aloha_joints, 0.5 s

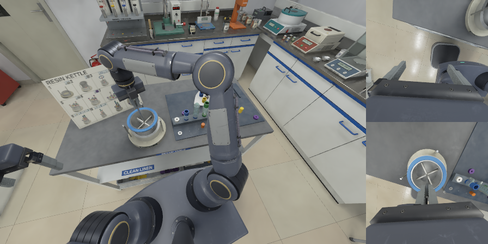R joints -24 41 21 68 -29 87 33, 478 28 241, 0 0 -100, 25 -97 0, 7. L joints -22 -19 -20 106 -26 93 2, 271 341 286, 0 0 -100, 0 -100 0, 110. Torso joints 485. Base. Head -22 55. Camera 39 -26 658, 53 -22 -82, -37 -93 0
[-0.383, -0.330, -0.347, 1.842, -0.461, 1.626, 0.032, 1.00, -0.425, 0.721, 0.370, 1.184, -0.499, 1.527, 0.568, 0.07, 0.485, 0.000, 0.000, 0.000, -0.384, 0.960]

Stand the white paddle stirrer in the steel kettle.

[-0.383, -0.330, -0.347, 1.842, -0.461, 1.626, 0.032, 1.00, -0.383, 0.751, 0.386, 1.284, -0.532, 1.414, 0.593, 0.00, 0.486, 0.000, 0.000, 0.000, -0.384, 0.960]
